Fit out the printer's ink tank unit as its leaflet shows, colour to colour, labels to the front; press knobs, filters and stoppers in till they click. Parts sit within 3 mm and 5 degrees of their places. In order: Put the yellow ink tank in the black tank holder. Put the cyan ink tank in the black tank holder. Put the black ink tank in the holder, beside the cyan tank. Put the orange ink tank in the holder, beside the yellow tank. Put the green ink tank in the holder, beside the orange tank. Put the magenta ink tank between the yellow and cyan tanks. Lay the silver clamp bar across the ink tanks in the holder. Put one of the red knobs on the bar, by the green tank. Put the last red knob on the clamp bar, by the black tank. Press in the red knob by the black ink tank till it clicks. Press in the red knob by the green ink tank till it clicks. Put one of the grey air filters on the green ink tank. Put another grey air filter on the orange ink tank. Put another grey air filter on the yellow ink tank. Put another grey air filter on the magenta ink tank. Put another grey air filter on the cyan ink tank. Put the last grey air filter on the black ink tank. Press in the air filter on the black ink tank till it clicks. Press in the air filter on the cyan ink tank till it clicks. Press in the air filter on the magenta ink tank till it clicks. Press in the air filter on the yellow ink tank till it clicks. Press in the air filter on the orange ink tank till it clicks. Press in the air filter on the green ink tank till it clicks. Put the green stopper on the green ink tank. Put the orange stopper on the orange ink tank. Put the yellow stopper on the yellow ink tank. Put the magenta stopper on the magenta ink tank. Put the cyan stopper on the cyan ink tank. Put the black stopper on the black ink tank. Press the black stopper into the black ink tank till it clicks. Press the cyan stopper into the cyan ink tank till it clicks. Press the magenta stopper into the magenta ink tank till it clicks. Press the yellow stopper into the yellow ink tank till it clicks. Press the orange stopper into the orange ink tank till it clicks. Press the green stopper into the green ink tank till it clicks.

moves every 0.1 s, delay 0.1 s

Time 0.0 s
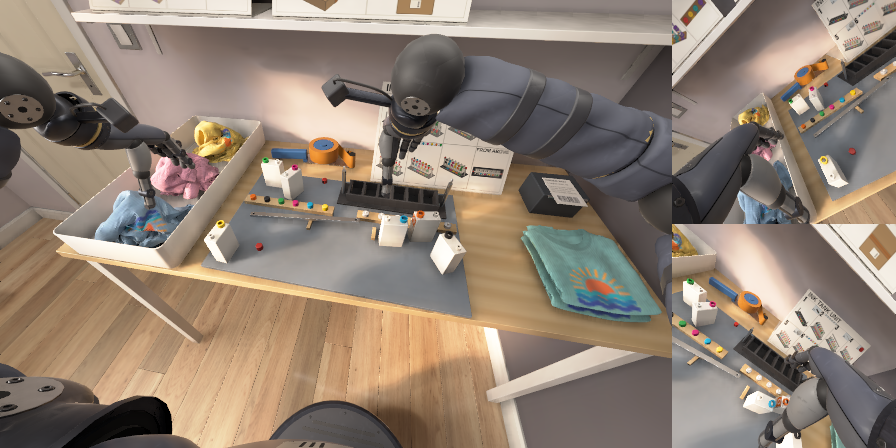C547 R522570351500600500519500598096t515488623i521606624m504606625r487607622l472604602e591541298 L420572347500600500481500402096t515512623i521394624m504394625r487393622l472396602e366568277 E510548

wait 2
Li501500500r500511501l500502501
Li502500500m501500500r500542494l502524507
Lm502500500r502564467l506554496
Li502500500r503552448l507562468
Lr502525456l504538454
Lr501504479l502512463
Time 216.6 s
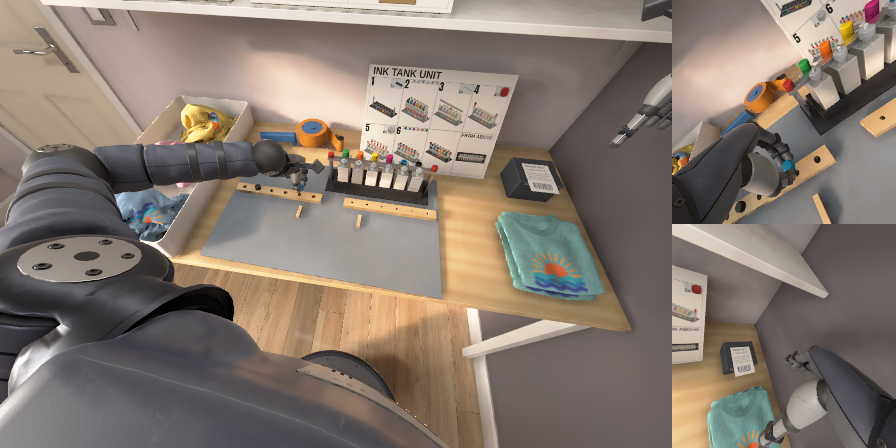C555 R629568348500600500582500557096t515488623i521606624m504606625r487607622l472604602e618539255 L473634381500600500480500402010t515465624i524439625m506441625r490459559l479459554e396569325 E527556

L542462506e529501523
L547464507e537502526
L548466508i499505498r500499499l500499499e542501526
L550471508t501489497
L552476508
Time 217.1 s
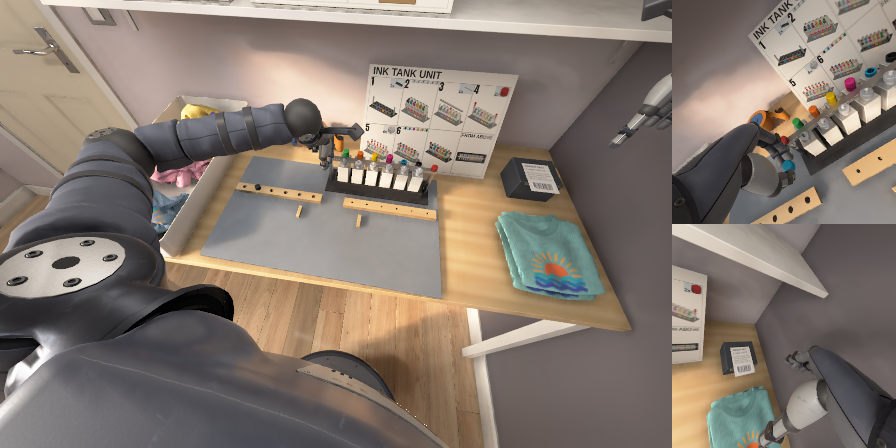C556 R629568347500600500582500557096t515488623i521606624m504606625r487607622l472604602e618539255 L493617384500600500480500402010t515465624i524440625m506441625r490459557l478459552e410570335 E527556

L555483508m500506498r499499499
L557490509
L558496509
L559500509t500488496i499506498e558498507
L556505508e556497503
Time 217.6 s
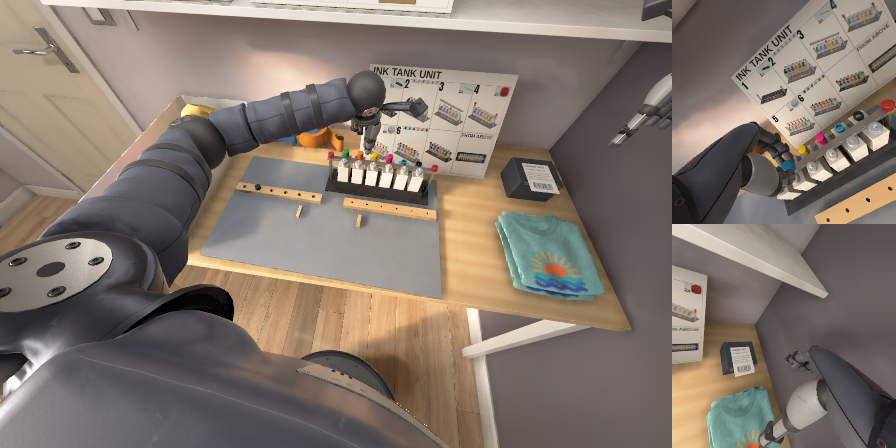C556 R629568347500600500582500557096t515488623i521606624m504606625r487607622l472604602e618539255 L523609388500600499480499402010t515465625i524440625m507441626r489457556l478458551e439571344 E527556

L551511508e551500498
L540516506m499506497e541503495
L526519504
L512518503
L503513501
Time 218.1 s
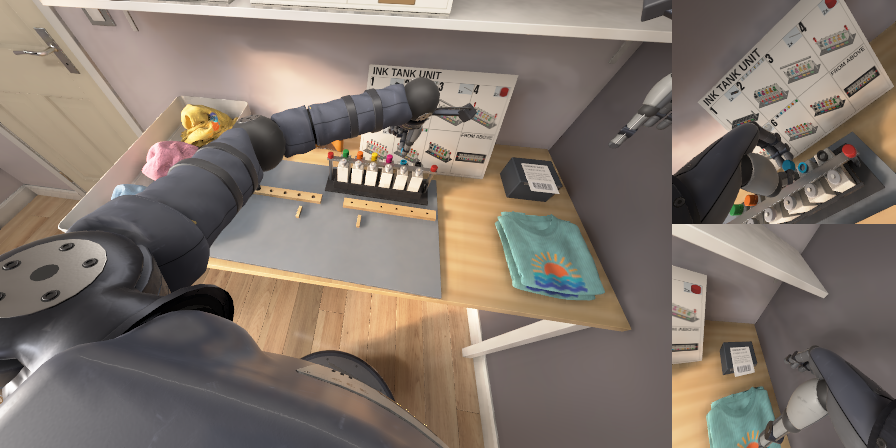C556 R629568348500600500582500557096t515488623i521606624m504606625r487607622l472604602e618539255 L546615391500600499480499402010t515465624i524440625m506441625r489457556l478458551e464571343 E527556

L500507500
hold
hold
hold
hold
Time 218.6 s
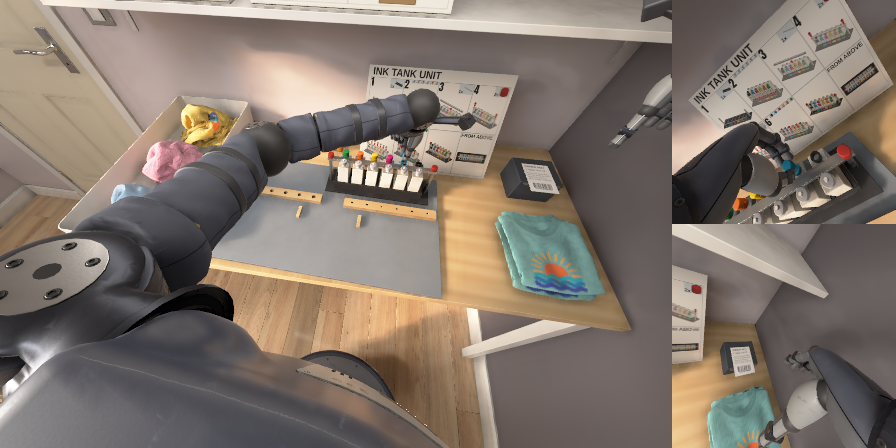C556 R629568347500600500582500557096t515488623i521606624m504606625r487607622l472604602e618539255 L548619391500600500480500402009t515465624i524440625m506441625r489457556l478458551e465573342 E527556

hold
L499501500
L500503500
L500505499
L500505499
L500505500
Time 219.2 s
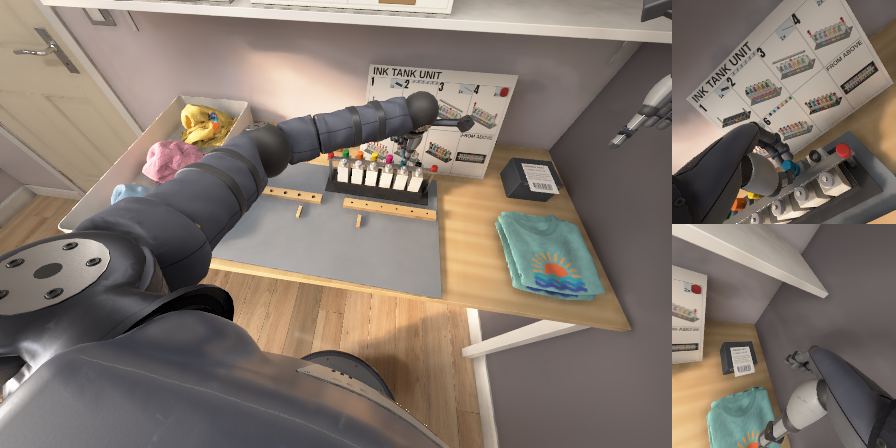C556 R629568347500600500582500557096t515488623i521606624m504606625r487607622l472604602e618539255 L548620391500600500480500402009t515465624i524440625m506441625r489457556l478458551e465574342 E527556

hold
hold
hold
L499501500
L499503500t500491497i499505498m500505498
Lt500497499i500502499m500502499
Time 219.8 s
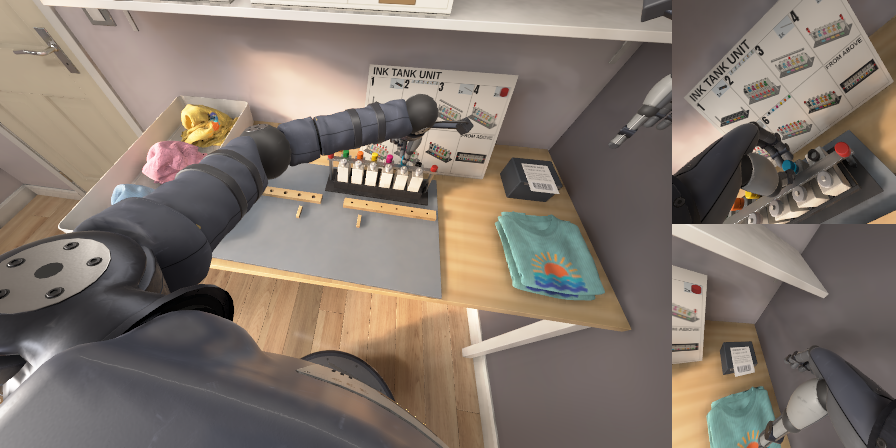C556 R629568347500600500582500557096t515488623i521606624m504606625r487607622l472604602e618539255 L548621391500600500480500402009t515465624i524440625m506441625r489457556l478458551e465575342 E527556

L500501500t500501500i500499500m500499500
Lt500502500i500497500m500497500
Lt500503500i500496500m500496500
Lt500504500i500495500m500496500
Lt500507500i500494501m500494500r500500503l501502502
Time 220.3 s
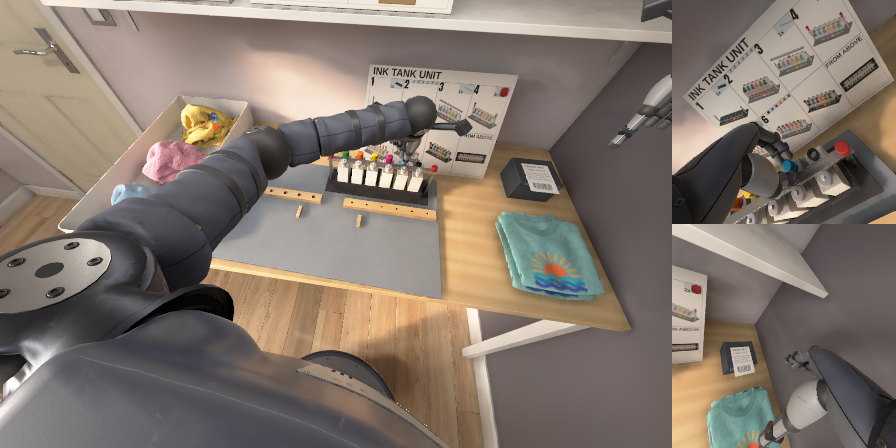C556 R629568347500600500582500557096t515488623i521606624m504606625r487607622l472604602e618539255 L548622391500600500480500402015t514467625i524437625m506438625r489457556l478458551e465575342 E527556

Li500497501r500501504l501503503
Lr500502507l501502506
Lt501502500r500501504l500500504
L500499500r500499503l500500503
L499493499m501500500r500500502l500500502
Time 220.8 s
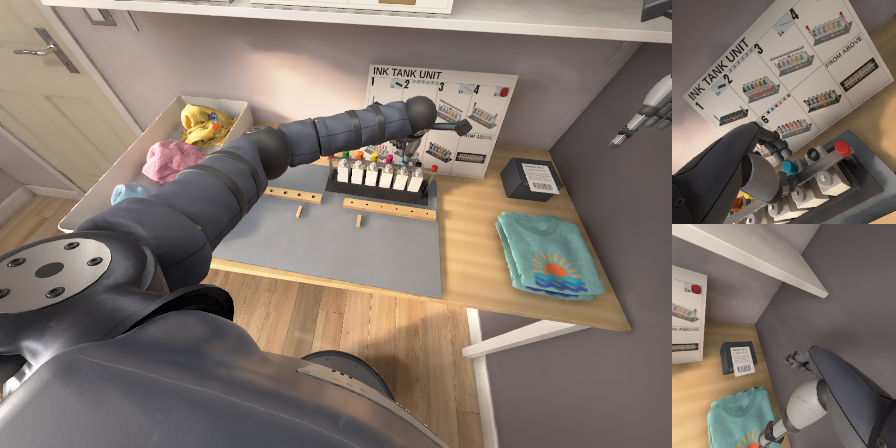C556 R629568347500600500582500557096t515488623i521606624m504606625r487607622l472604602e618539255 L548622391500600500480500402026t514473624i524432626m506432625r490459562l479461556e465575341 E527556

L496485499t501503500i500499500m501499500
L485479499500499500500t500502500r500500502l500500502
L471478499500498500500m500499500r500500502
L455484498500497500500l501500501e457495506
L443492497500496500500r500501501e446497503
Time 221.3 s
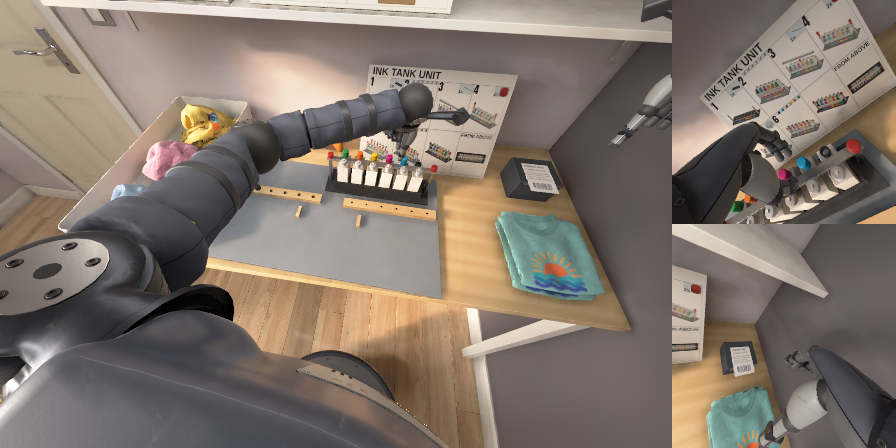C555 R629568347500600500582500557096t515488623i521606624m504606625r487607622l472604602e618539255 L541614391500600500481500402029t515476624i524432626m507432625r490459565l478461559e458572343 E527556

L436498497500496500500e441499498
L434501497499496500500
L435502496499496501500
L435502496499496501500
L436505496499495500500
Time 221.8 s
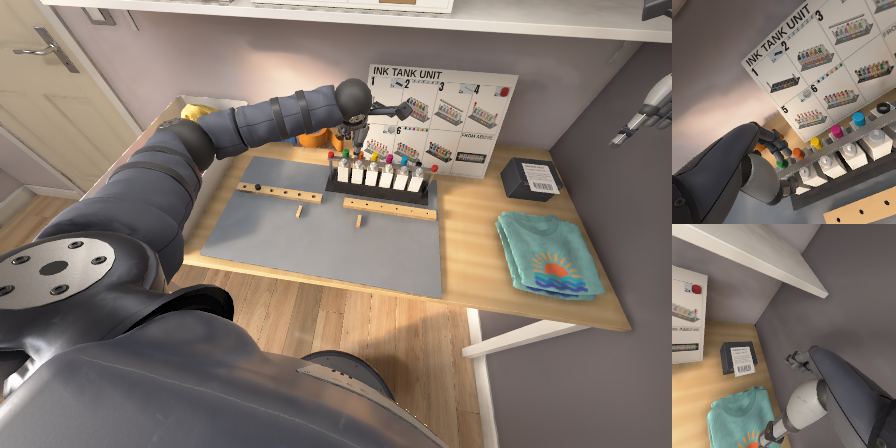C556 R629568347500600500582500557096t515488623i521606624m504606625r487607622l472604602e618539255 L509612390500600501489501401029t515476624i524432626m506431625r490459566l479461560e428572342 E527556

L437510497499495500500e447491478
L439517497500496500500e450489475
L440523497500496500500
L441526497499496501500
L441526497499496501500
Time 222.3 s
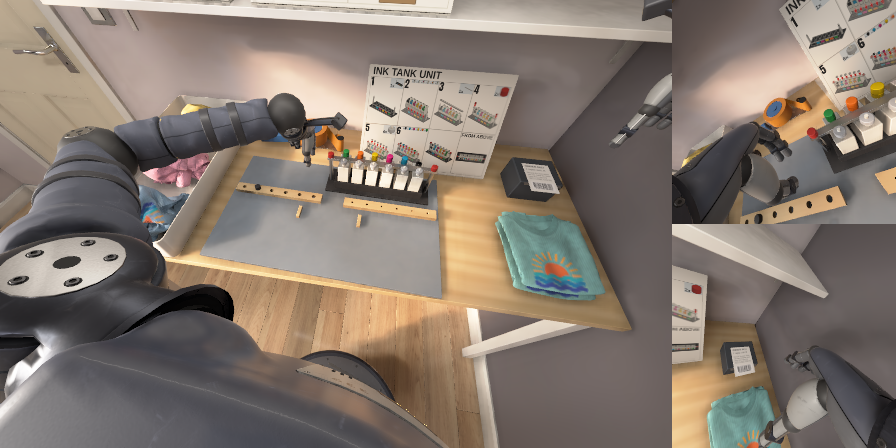C556 R629568347500600500582500557096t515488623i521606624m504606625r487607622l472604602e618539255 L473621389500600500497500400029t515476624i524432626m506431625r490459566l479461560e397566327 E527556

L441526497500496500500
L442526497500496500500
L447527497500497500500
L455527497500497500500
L469526498
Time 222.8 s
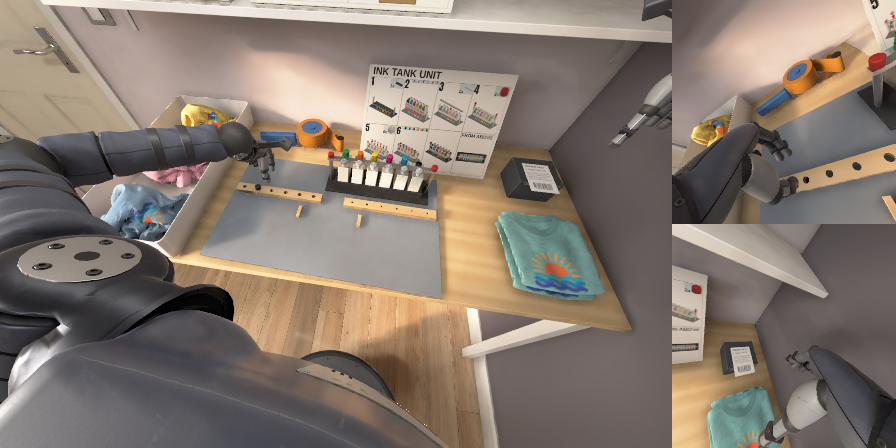C555 R629568347500600500582500557096t515488623i521606624m504606625r487607622l472604602e618539255 L445633388500600500503500400029t515476624i524432626m506431625r490459566l479461560e385560316 E527556

L483523499
L494517500500499500500
L499511500
L501505500
hold
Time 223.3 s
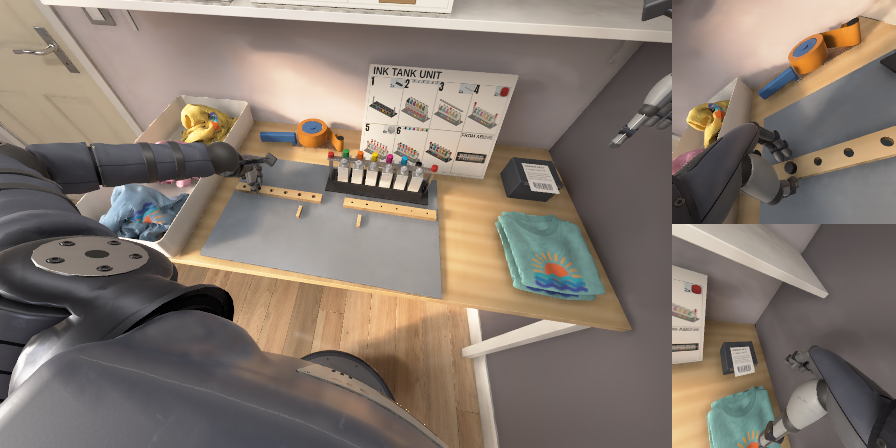C556 R629568347500600500582500557096t515488623i521606624m504606625r487607622l472604602e618539255 L436644387500600500506500400029t515476624i524432626m506431625r490459566l479461560e383560314 E527556

hold
Lt500496500i500506500m500504500
Lt500495500m500505500
Lt500495500i500507500m500505500
Lt500495500i500507500m500505500
Lt500496500i500507500m500505500
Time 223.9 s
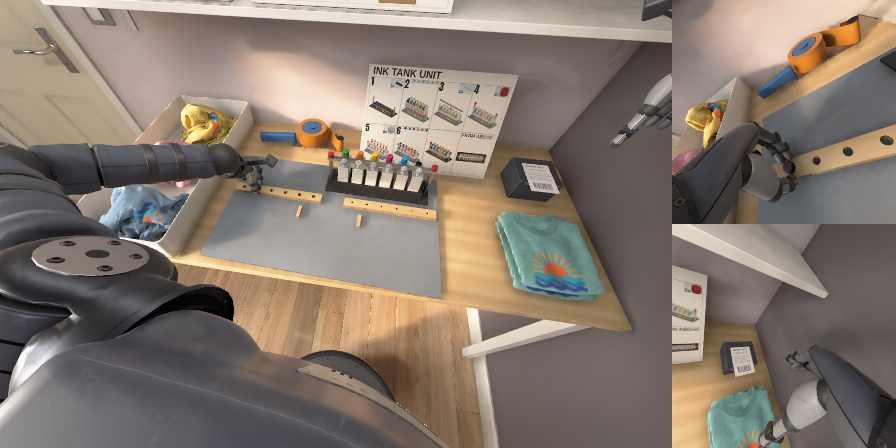C556 R629568347500600500582500557096t515488623i521606624m504606625r487607622l472604602e618539255 L436644387500600500506500400019t515471624i524438626m506436625r490459566l479461560e383561314 E527556

Lt500496500i500507499m500505500
Lt499500500i500502499m500505500
Lm500506500
Lt500497499i499503499m500501499
Lt501492498i499505499m500502498r500500499l500500499
